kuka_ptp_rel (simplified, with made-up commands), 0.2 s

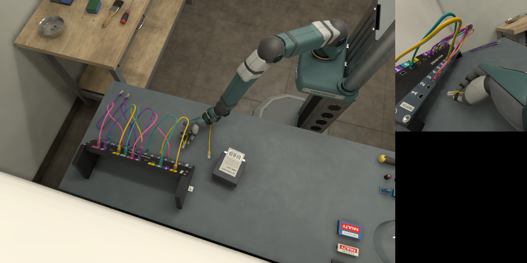R joints -43 67 86 -44 76, 575 537 877, 11 91 -41, 99 -13 -2, 1, tips 15 35 125, 16 58 126, 7 45 64. Torso joints 672. Base. Camera 333 930 2090, 15 -35 -93, -96 -28 -5

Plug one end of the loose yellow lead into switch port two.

PTP_REL {A1 0.02, A2 0.08, A3 -0.22, A4 0.15, A5 -0.01}
GRIP(0.0)
